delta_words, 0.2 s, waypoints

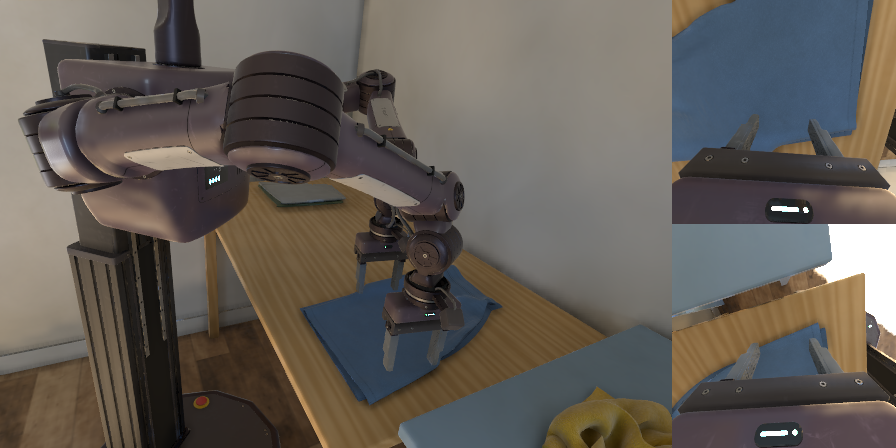R 167 445 502, 0 100 -1, -96 -1 -27, 71. L 131 440 719, 1 100 1, -96 2 -27, 71. Base. Camera 528, 4 39 92, 100 -9 0

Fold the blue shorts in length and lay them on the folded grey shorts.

R right 5 away 3 tipaway 0 L left 11 down 2 near 5 tipnear 1 cw 1 tipleft 1 B500500500
